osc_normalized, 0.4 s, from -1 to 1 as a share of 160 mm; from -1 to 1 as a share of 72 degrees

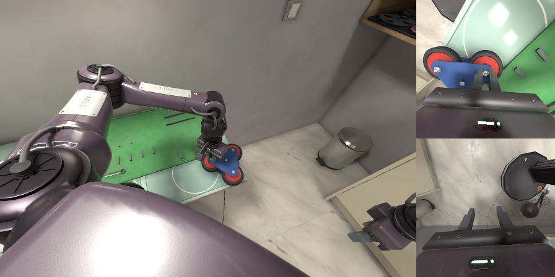R 371 -290 974, 0 1 -100, -82 57 0, 50. L 422 196 856, 0 0 -100, 8 100 0, 12. Base. Head 30 54. Camera 118 36 1474, 51 29 -81, 50 -87 0

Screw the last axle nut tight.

[0.000, 0.000, 0.000, 0.000, 0.000, 0.000, 0.09, -0.004, -0.001, 0.002, 0.000, 0.001, -0.248, 1.00, 0.000, 0.000, 0.000, 0.000, 0.000]
